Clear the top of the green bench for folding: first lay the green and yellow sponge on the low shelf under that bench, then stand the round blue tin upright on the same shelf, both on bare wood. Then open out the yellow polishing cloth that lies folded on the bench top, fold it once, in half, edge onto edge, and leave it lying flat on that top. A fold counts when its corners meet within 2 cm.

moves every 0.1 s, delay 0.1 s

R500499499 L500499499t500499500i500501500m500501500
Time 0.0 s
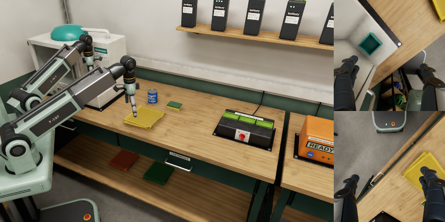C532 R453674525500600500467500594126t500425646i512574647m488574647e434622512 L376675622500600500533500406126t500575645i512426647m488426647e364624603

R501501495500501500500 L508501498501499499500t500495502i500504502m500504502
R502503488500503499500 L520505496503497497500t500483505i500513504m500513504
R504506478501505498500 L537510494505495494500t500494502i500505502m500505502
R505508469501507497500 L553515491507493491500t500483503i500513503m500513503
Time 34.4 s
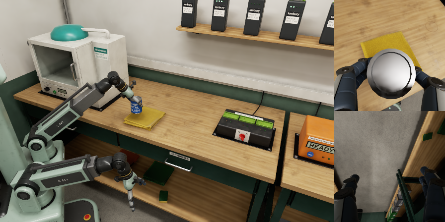C532 R464758453528596501522492597126t500425646i512574647m488574647e423706451 L452700575543584533564497423061t500543646i512467646m488462647e405663550

L484510430497501501500
L485514431497501501500
L485518432497501501500
L486524435
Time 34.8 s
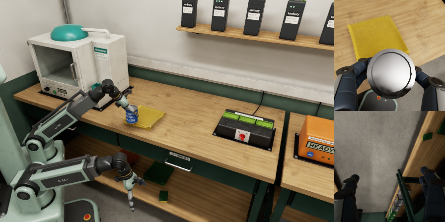C532 R464758453528596501522492597126t500425646i512574647m488574647e423706451 L448703556543585531563496423061t500543646i512467646m488462647e402665537

L487531438498502501500
L489538443
L491545447
L493552453
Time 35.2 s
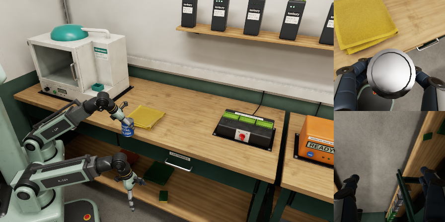C532 R464758453528596501522492597126t500425646i512574647m488574647e423706451 L444713537543586529562496422061t500543646i512467646m488462647e398673522

L495557459500502500500
L497561465
L498564470501502499500
L500567475501502499500
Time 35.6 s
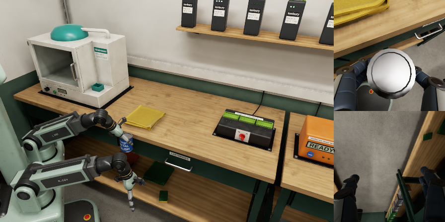C532 R464758453528596501522492597126t500425646i512574647m488574647e423706451 L443734523543585529561496421061t500543646i512467646m488462647e394692510

L501568480501502499500
L503569486502502499500
L504570490502503498500
L506570496503503498500
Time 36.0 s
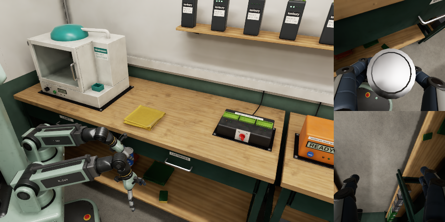C532 R464758453528596501522492597126t500425646i512574647m488574647e423706451 L444756517545584530559497419061t500543646i512467646m488462647e393710506

L508570502503503497500
L510568509504504497500
L512565514505504496500
L511556516505504496500
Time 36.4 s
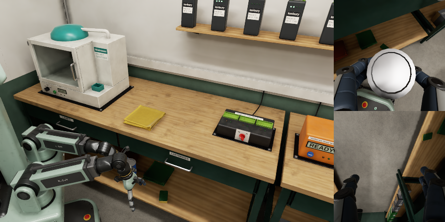C532 R464758453528596502522492597126t500425646i512574647m488574647e423706451 L447778519549581532556499417061t500543646i512467646m488462647e393728506

L510545516504503497500
L506528512
L503514507
hold
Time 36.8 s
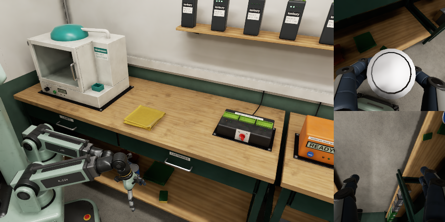C532 R464758453528596502522492597126t500425646i512574647m488574647e423706451 L450789523552579534554500416061t500543646i512467646m488462647e394738508

hold
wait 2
R500501500 L500501500
R500507500e500507501 L500506500e500507500
R500516500e500516501 L500515500e500516500
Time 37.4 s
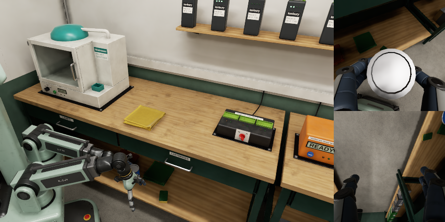C532 R464759453528596502522492597126t500425646i512574647m488574647e423706451 L450790523552579534554500416061t500543646i512467646m488462647e394739509

R500525500e500525501 L500524500e499525500
R500533501e499532501 L500532500e499532500
R500532501e499532501 L500531500e499532500
R500533501e499533501 L500532500e499532500
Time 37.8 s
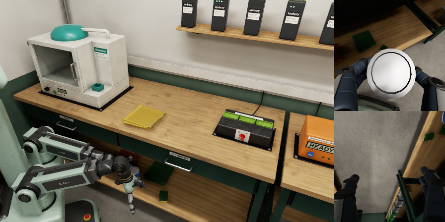C532 R464767453528596501522492597126t500425646i512574647m488574647e423715451 L450798523552579534554500416061t500543646i512467646m488462647e394748509

R500530500e500531501 L499530500e499531500
R500530500e500531501 L499530500e499531500
R500530500e500531500 L499529500e499530500
R500527500e500528501 L500526500e499528500
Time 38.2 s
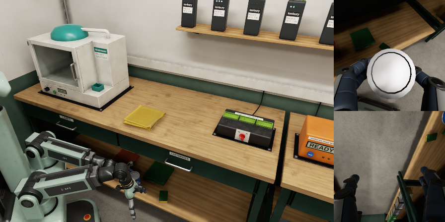C532 R464777453528596501522492597126t500425646i512574647m488574647e423725451 L450808523552579534554500416061t500543646i512467646m488462647e394758509

R500520500e500523501 L500519500e499522500
R500511500
hold
hold
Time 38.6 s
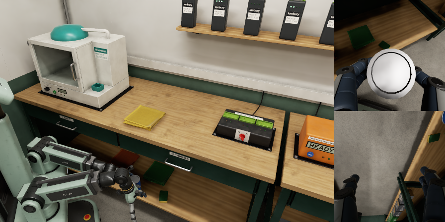C532 R464783453528596501522492597126t500425646i512574647m488574647e423730451 L450814523552579534554501416061t500543646i512467646m488462647e394763509

hold
L502509508500501500500
R499500501 L505519516500502501500
L509531527500503501500
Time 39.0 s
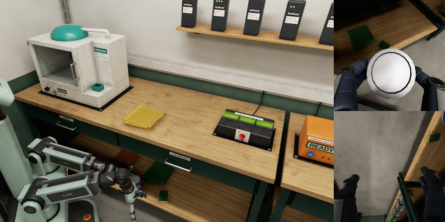C532 R464783453528596502522492597126t500425646i512574647m488574647e423731451 L450816524552579533554501416061t500543646i512467646m488462647e395765510

L512540535500503501500
L513546541499504501500
L513550544499504502500
L513552545499504501500
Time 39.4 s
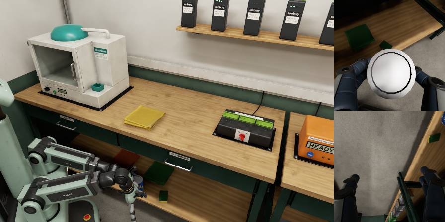C532 R464783453528596502522492597126t500425646i512574647m488574647e423731451 L454828535552579531550501414061t500543646i512467646m488462647e399775520

L512552545499504501500
L512552545499504501500
L511552545
L511552545500503500500
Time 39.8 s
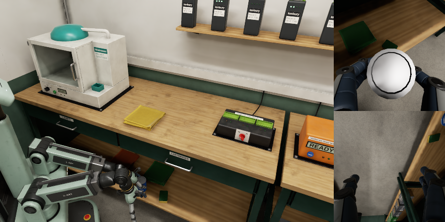C532 R464783453528596502522492597126t500425646i512574647m488574647e423731451 L458845549552580528546501411061t500543646i512467646m488462647e403788532

L511553545500503499500
L510553545500504499500
L510553544500504499500
L509552544500503499500
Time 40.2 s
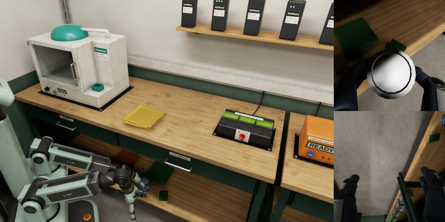C532 R464783453528596502522492597126t500425646i512574647m488574647e423731451 L461860561554580526544500410061t500543646i512467646m488462647e406799541

L509550542501503498500
L508544537
L507538531501502499500
L507531521
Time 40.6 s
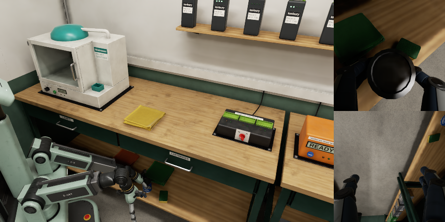C532 R464783453528596502522492597126t500425646i512574647m488574647e423731451 L464876574556579525541500409061t500543646i512467646m488462647e409814553

L507527513
L508525507
L507524504
L505520503
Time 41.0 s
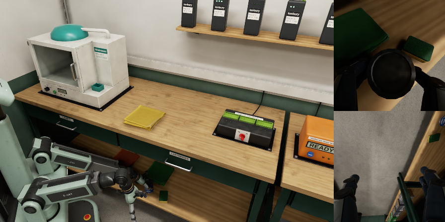C532 R464783453528596501522492597126t500425646i512574647m488574647e423731451 L467887580556579525540500408061t500543646i512467646m488462647e413825559

L503516502t500488499i500508499m500511498
L501510501t500496500i500503500m500504500
Lt500501500i500499500m500499500
Lt500503500i500497500m500497500
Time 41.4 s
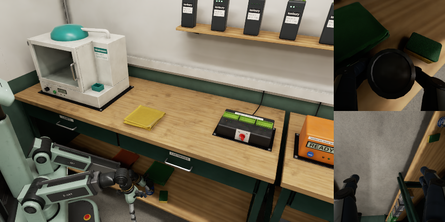C532 R464783453528596501522492597126t500425646i512574647m488574647e423731451 L468892580556579525540500408062t500543646i512467646m488461647e414829559

Lt500505500i500495500m500495500
Lt500514500i500480500m500485500
Lt500510500i500483500m500488500
L500499500500500499500t500504500
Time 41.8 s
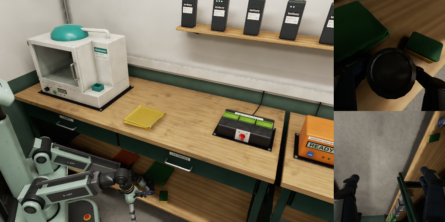C532 R464783453528596501522492597126t500425646i512574647m488574647e423731451 L468892580556579525540500408076t500550646i512459647m488454647e414829559

hold
hold
hold
hold
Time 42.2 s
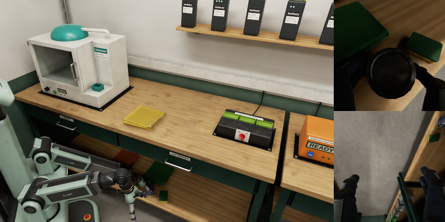C532 R464783453528596501522492597126t500425646i512574647m488574647e423731451 L468892580557578525540500408090t500554646i512447647m488447647e414829559

L487491494
L473483489
L461475484
Rt500505500i500494500m500494500 L458472482500500501500t500493500i500506500m500505500
R501499505t500512500i500488500m500488500 L461473482500501503500t500487500i500512500m500511500
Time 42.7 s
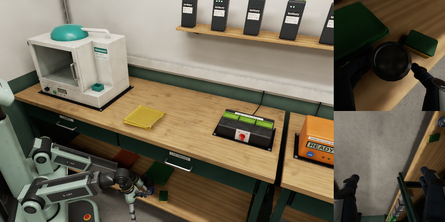C532 R464783453528596501522492597126t500425646i512573647m488573647e423731451 L460887577557578525540500408089t500554646i512448647m488447647e404823555

R502500510500501501500t500511500i500489500m500489500 L466475482500502505500i500512500m500511500
R504500518500502502500t500509499i500490499m500490499 L468472478500503508500i500512500m500511500
R506500524500502503500t500507500i500490500m500489500 L468468472499504511500t500497500i500512500m500512500
R507499529500502504500t500506500i500489500m500489500 L468464464499506513500t500497500i500510500m500512500
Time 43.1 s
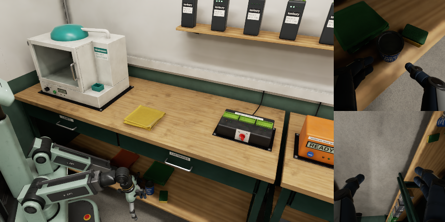C532 R464783456527596501523492597105t500438646i512560647m488560647e424731453 L450880572554581524538502408066t500542646i512460647m488458647e398816552

R507499532501502504500t500506500i500488500m500488500 L470463457499508514500t500490500i500505500m500505500
R508500534501503504500t500507500i500489500m500489500 L474462452499509514500t500497500i500501500
R508500535501503504500t500507500i500489500m500489500 L477462448499510514500t500495499i500505499m500504499
R508500536501503504500t500508500i500488500m500488500 L479463447498510514500t500495500i500502500m500503500
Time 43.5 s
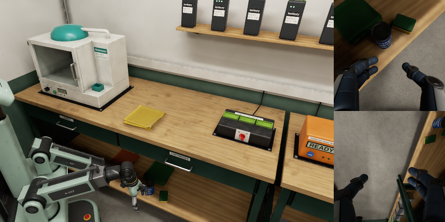C532 R467783466522597501526493596081t500447646i512545647m488544647e430730463 L440868557542589519530506405051t500536646i512468647m488467647e392799541

R508499536501503504500t500509500i500488500m500488500 L481463445498511514500t500494499i500503499m500504499
R507499537501503504500t500509500i500494500m500495500 L483463445498511514500t500497500i500499500m500501500
R507500537501503504500t500509500i500495500m500495500 L484464444498512513500m500499500
R507500536500503504500t500511500i500496500m500496500 L484464445498512513500m500499500
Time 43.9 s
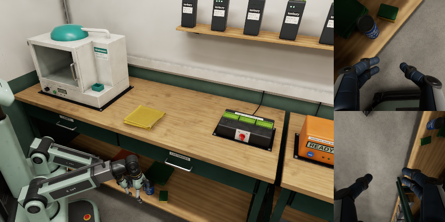C532 R469783477518598501529494595059t500457646i512534647m488534647e435729472 L434857540531594513517508402043t500531645i512471646m488471646e392787530

R507500535500503504500t500500499i500498500m500498500 L485466447498512512500
R506499531500503504500t500504499i500494499m500494499 L486470453499510511500
R505499525t500505500i500499500m500499500 L489475462499508509500
R503499516t500505500 L492484475
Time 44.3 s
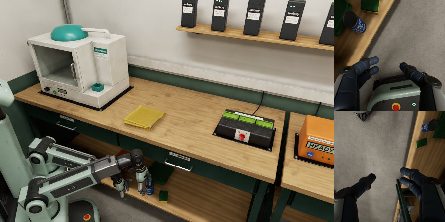C532 R471784487514599500532495595051t500462645i512530647m488530647e439729479 L430848526521597509506508400043t500531645i512470646m488470646e393780522

Rt500501500i500501500m500501500 L496491487499503503500
Rt500502500m500501500
hold
hold
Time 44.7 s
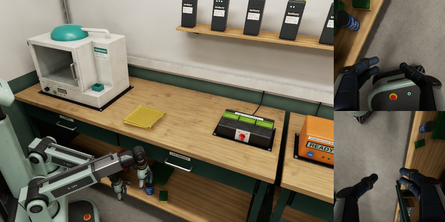C532 R471784491513599500533495594045t500467645i512529647m488530647e440729483 L427844519517598508501508400043t500531645i512470646m488470646e394776518

L500499500
hold
hold
hold
L501500500
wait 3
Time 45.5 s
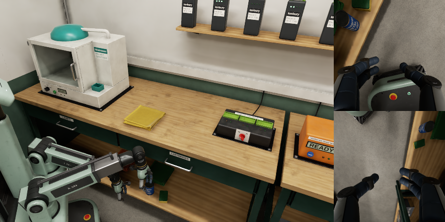C532 R471784491513599500533495594044t500469645i512530647m488530647e440729483 L428844519517598507501507400043t500531645i512470646m488470646e394776518

L500499500
R500497500e501498500 L500497500e500497500
R500494500 L500494500
R500489500e501489500 L500489500e500490499
R500485501e501485500 L500484500e500485500
R500479501e501479500 L500478500e500479500
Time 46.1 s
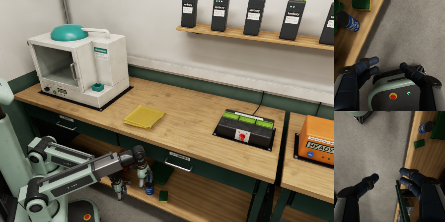C532 R471782491513599500533495594044t500469645i512530647m488530647e440726483 L428842519517598507501507400043t500531645i512470646m488470646e394774518

R500474501e501475500 L500474500e500475500
R500470500e501471500 L500470500e500471500
R500465500e501467499 L500465500e499467500
R500462500e501464499 L500462500e499464500
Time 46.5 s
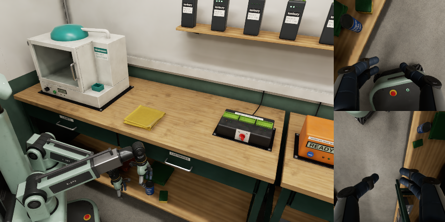C532 R471774491513599500533495594044t500469645i512530647m488530647e440717483 L428834519517598507501507400043t500531645i512470646m488470646e394765518

R500463500e501464499 L500463500e499465500
R500464500e501466500 L500465500e500466500
R500467500e501468500 L500467500e500468500
R500466500e501467500 L500467500e500468500
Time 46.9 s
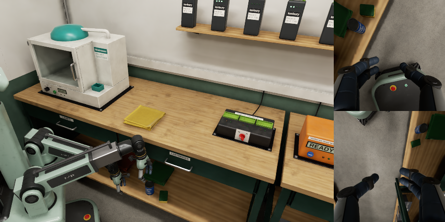C532 R471764491513599500533495594044t500469645i512530647m488530647e440709483 L428824519517598507501507400043t500531645i512470646m488470646e394757518

R500467500e501468500 L500467500e500468500
R500467500e501468500 L500467501e500468500
R500467500e501468500 L500468501e500468500
R500467500e501468500 L500468501e500468500
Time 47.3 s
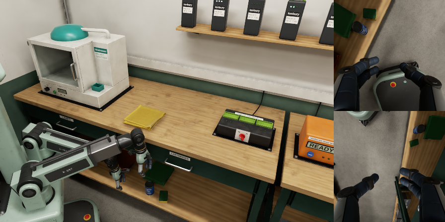C532 R471752491513599500533495594044t500469645i512530647m488530647e441696483 L428812519517598507501507400043t500531645i512470646m488470646e394744518

R500467500e500468500 L500467500e500468500
R500469500e500470500 L500469500e500469500
R500469500e500469500 L500468500e500469500
R500468500e500469500 L500468500e500469500
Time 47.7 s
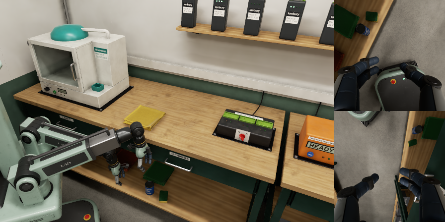C532 R471742491513599500533495594044t500469645i512530647m488530647e441686483 L428803519517598507501507400043t500531645i512470646m488470646e394734518

R500469501e500470500 L500469500e499470500
R500469501e500470500 L500469500e499470500
R500469501e500469500 L500469500e500470500
R500470500e500471499 L500470500e500470499
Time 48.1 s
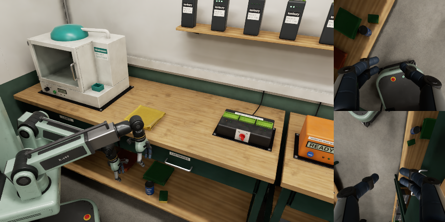C532 R471733491513599500533495594044t500469645i512530647m488530647e441677483 L428793519517598507501507400043t500531645i512470646m488470646e394725518

R499470500e500471499 L500471500e500471500
R499469500e500470499 L500469500e499470500
R500468500e500469499 L500468500e499469500
R500467500e501468500 L500467500e499468500
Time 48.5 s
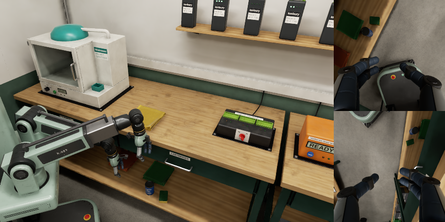C532 R471725491513599500533495594044t500469645i512530647m488530647e440670483 L428785519517598507501507400043t500531645i512470646m488470646e394718518

R500468500e501469500 L500468500e499469500
R500468500e501469500 L500468500e499469500
R500468500e501469500 L500468500e499469500
R500468500e501469500 L500468500e499469500
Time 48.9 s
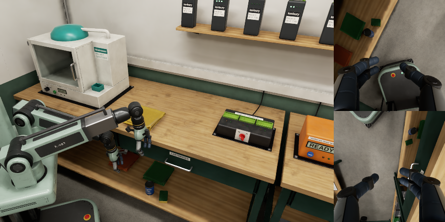C532 R471715491513599500533495594044t500469645i512530647m488530647e440660483 L428775519517598507501507400043t500531645i512470646m488470646e394708518

R500470500e500470500 L500470500e499470500
R500473500e500472500 L500473500e500472500
R500477501e500477500 L500477500e500476500
R500482501 L500481501
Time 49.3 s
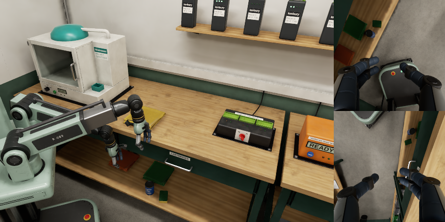C532 R471706491513599500533495594044t500469645i512530647m488530647e440651483 L428766519517598507501507400043t500531645i512470646m488470646e394699518

R500487501 L500487501
R500492500 L499492501
hold
hold
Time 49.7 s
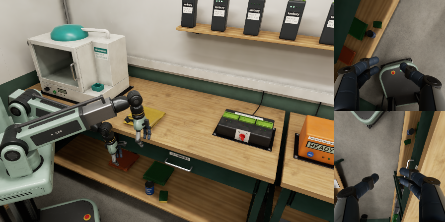C532 R471701491513599500533495594044t500469645i512530647m488530647e440646483 L428761519517598507501507400043t500531645i512470646m488470646e394694518

L500498500
hold
hold
R504495502502501502500 L500487502500502501500
R508490504503502503500 L500475505500504502500
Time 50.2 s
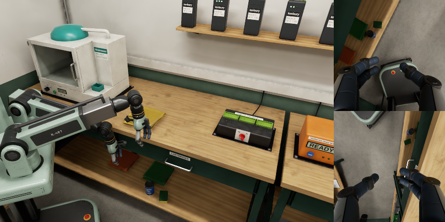C532 R471701491513599500533495594044t500469645i512530647m488530647e441646483 L428761519517598507501507400043t500531645i512470646m488470646e394694518

R515484506504504506500 L501458510500506503500
R519480508505504507500 L501447514500508504500
R522477510505505508500 L501439518500510505500
R523477511505505508500 L500436521500511505500
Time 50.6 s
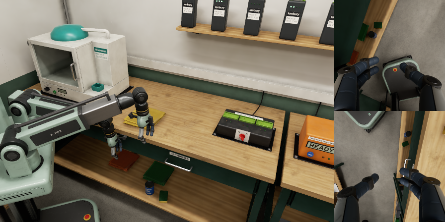C532 R476696493507600504537493593044t500469645i512530647m488530647e447642483 L428749522514599506494507400043t500531645i512470646m488470646e395686520

R523479514504505508500 L501437527500511505500
R521482518504504507500 L502441534500511505500
R517488525503503506500 L504449542500512505500
R513494531501503505500 L507457550500512505500
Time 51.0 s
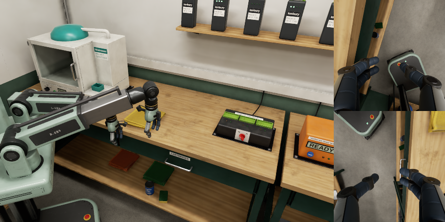C532 R483690499498600509543493590044t500469645i512530647m488530647e461636486 L428728532509600504480506402043t500531645i512470646m488470646e398668529

R507502539 L510466557499511505500
R502508544498502502500 L512473562499511504500
R496514549497502500500 L513480565499510504500
R492518552496501499500 L514485567499510504500
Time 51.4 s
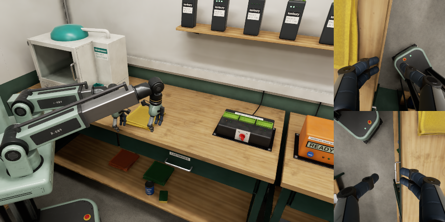C532 R484692511496600508545495589044t500469645i512530647m488530647e464637497 L431718550505600502468504405043t500531645i512470646m488470646e404660544

R488520553495501498500 L514488567499510503500
R487521552495500497500 L513490565499509503500
R487519546495500497500 L511492557499508502500
R489516538496500497500 L509494547499507502500
